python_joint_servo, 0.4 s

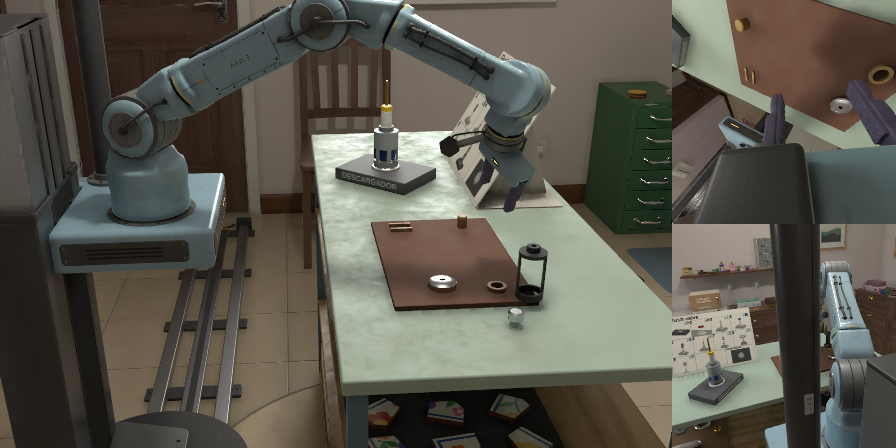R joints 21 56 3 60 -9 93 -76, 672 -145 169, -8 41 -91, 37 -83 -41, 62. Torso joints 538. Base. Camera 328 -1369 612, 6 92 -39, 100 -7 -1
arm.servo_j([0.368, 0.969, 0.054, 1.046, -0.149, 1.628, -1.325])
arm.gripper.move(0.062)
torso.move(0.538)
base.move(0.000, 0.000, 0.000)

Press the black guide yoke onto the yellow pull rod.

arm.servo_j([0.389, 1.047, 0.016, 0.903, -0.349, 1.486, -1.589])
